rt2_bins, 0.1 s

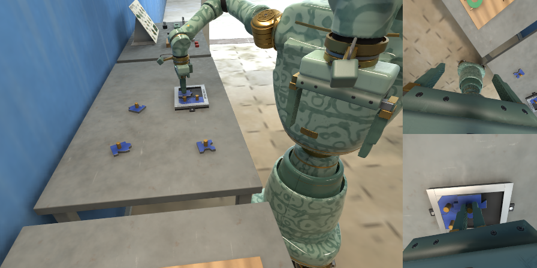R 242 -541 48, 1 0 -100, -52 -86 -1, 13. L 501 131 277, 0 0 -100, 0 -100 0, 110. Base. Camera 864 218 516, -55 -59 -59, -71 71 -4

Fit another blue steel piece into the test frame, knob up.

0 128 128 127 128 128 128 255 128 128 128 128 128 128 0 128 128 128
